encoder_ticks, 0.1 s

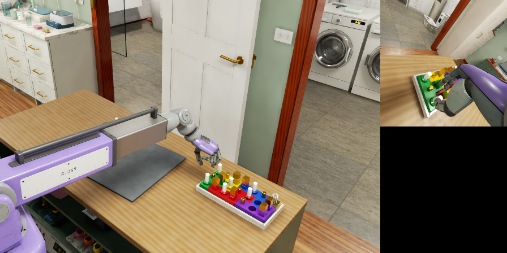R joints -9 85 196 -33 -64 62, 808 45 123, 1 0 -100, 72 -69 1, 30, tips 15 25 122, 24 70 123, 7 70 123, -8 32 78, -18 32 70. Torso joints 702. Base. Camera 9 -794 982, 55 66 -52, 78 -62 5
1940,3015,196,1676,1318,2757,30,15,25,122,24,70,123,7,70,123,-8,32,78,-18,32,70,702,0,0,2048

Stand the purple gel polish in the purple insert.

1898,3015,188,1696,1339,2716,30,15,24,122,24,70,123,7,71,123,-8,32,77,-18,32,71,702,0,0,2048
